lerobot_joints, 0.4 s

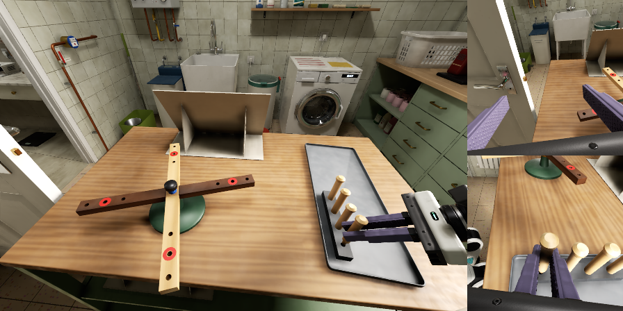R joints 111 132 -118 126 -64 63 -67, 288 -356 84, 46 61 -64, 80 -60 0, 16. L joints -6 61 51 134 -103 78 14, 450 397 331, 89 -16 -42, -17 -98 0, 128. Torso joints 341. Base. Camera 152 -25 502, 74 -23 -63, -30 -95 0
{"right_j1.pos": 110.6, "right_j2.pos": 132.3, "right_j3.pos": -118.5, "right_j4.pos": 126.3, "right_j5.pos": -63.8, "right_j6.pos": 62.7, "right_j7.pos": -67.5, "right_grip.pos": 13, "left_j1.pos": -6.4, "left_j2.pos": 60.9, "left_j3.pos": 51.0, "left_j4.pos": 133.7, "left_j5.pos": -103.5, "left_j6.pos": 77.6, "left_j7.pos": 13.7, "left_grip.pos": 100, "t1.pos": 341.4, "forward.pos": 0.0, "left.pos": 0.0, "turn_left.pos": 0.0}

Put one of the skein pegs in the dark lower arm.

{"right_j1.pos": 111.8, "right_j2.pos": 124.3, "right_j3.pos": -113.0, "right_j4.pos": 132.5, "right_j5.pos": -64.9, "right_j6.pos": 59.5, "right_j7.pos": -52.0, "right_grip.pos": 0, "left_j1.pos": -6.4, "left_j2.pos": 60.9, "left_j3.pos": 50.9, "left_j4.pos": 133.7, "left_j5.pos": -103.5, "left_j6.pos": 77.6, "left_j7.pos": 13.7, "left_grip.pos": 100, "t1.pos": 341.3, "forward.pos": 0.0, "left.pos": 0.0, "turn_left.pos": 0.0}
